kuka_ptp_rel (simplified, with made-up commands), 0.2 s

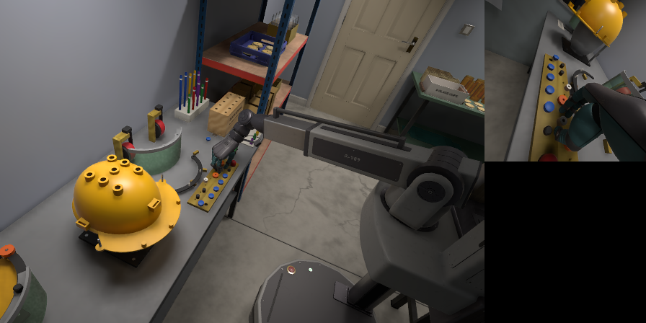R joints 21 73 156 38 -72 -95, 659 -109 26, 0 -1 -100, 46 89 -1, 26, tips 15 27 122, 24 68 123, 6 68 123, -9 32 78, -18 32 70. Torso joints 689. Base. Camera 395 671 782, 18 -74 -65, -91 -38 18

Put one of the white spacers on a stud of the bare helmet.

GRIP(25.0)
SET_thumb({thumb_x -0.5, thumb_y 1.7, thumb_z -0.3})
